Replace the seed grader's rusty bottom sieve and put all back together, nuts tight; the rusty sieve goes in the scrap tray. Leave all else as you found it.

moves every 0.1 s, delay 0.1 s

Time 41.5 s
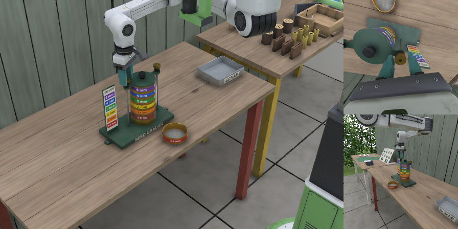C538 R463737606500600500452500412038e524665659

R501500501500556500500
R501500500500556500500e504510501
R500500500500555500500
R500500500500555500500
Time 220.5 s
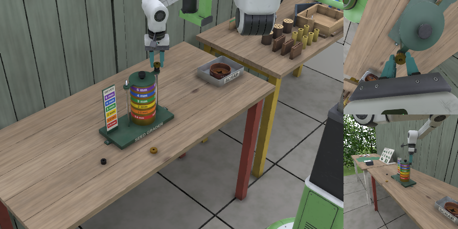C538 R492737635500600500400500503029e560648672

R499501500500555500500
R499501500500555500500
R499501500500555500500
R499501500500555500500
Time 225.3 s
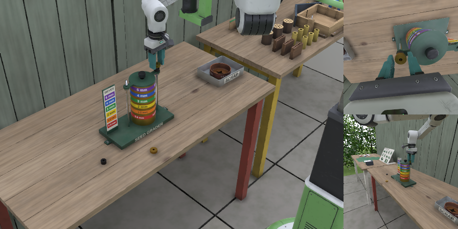C538 R491737635500600500441500419038e559647672

R500499500500468500479
R500499500500482500500
R500500500500493500500
hold
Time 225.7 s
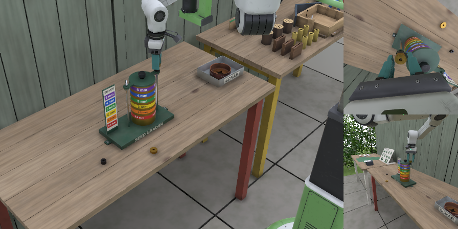C538 R491737635500600500487500401038e558647672

hold
hold
hold
hold
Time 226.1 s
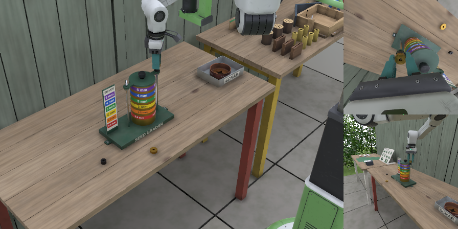C538 R491737635500600500489500401029e558647672

hold
R501500500500523500500
R501500500500547500500e503504501
R500500500500555500500
R500500499500556500500
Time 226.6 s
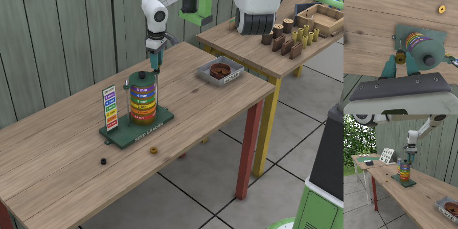C538 R491737635500600500447500415029e559647672

R500500499500556500500
R500500499500556500500
R500500499500556500500
R500500499500556500500
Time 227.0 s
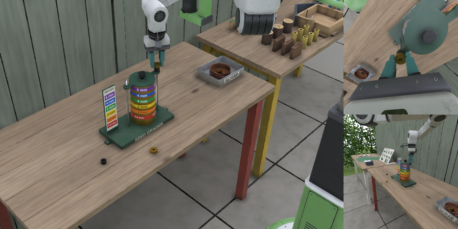C538 R492737635500600500402500483029e559648672

R500500499500556500500
R500500499500556500500
R499500499500556500500
R499500499500556500500
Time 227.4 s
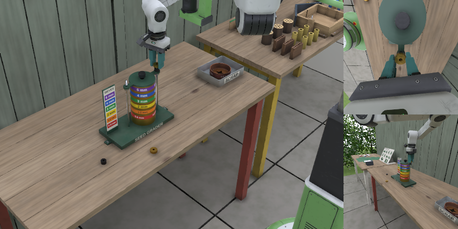C538 R492737635500600500421500562029e559649672

R499500499500555500500
R499500499500556500500
R499500500500556500500
R499500500500556500500e500505500
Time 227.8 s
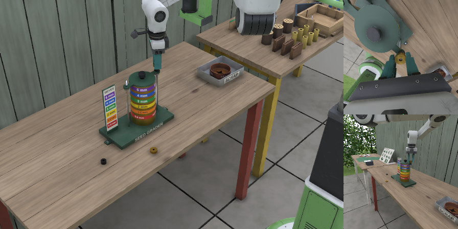C538 R492737635500600500493500600029e559649672

R499500500500556500500
R499500500500556500500
R499500500500556500500
R499500500500556500500
